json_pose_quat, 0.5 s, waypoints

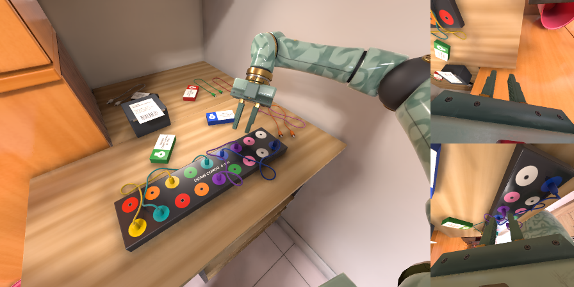R 536 -218 76, -42 47 -78, -71 -70 -4, 25. L 452 273 168, 50 -1 -87, 0 100 0, 26. Base. Head -20 47. Camera 233 -27 381, 64 -24 -73, -34 -94 0
{"right": {"position": [0.536, -0.218, 0.076], "rotation": [0.145, -0.873, 0.358, 0.298], "gripper": 0.025}, "left": {"position": [0.452, 0.273, 0.168], "rotation": [0.256, 0.001, 0.967, -0.003], "gripper": 0.026}, "base": [0.000, 0.000, 0.000], "head": [-0.351, 0.816]}

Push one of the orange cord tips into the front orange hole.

{"right": {"position": [0.532, -0.245, 0.101], "rotation": [0.141, -0.777, 0.595, 0.152]}, "left": {"rotation": [0.262, -0.003, 0.965, 0.001]}}
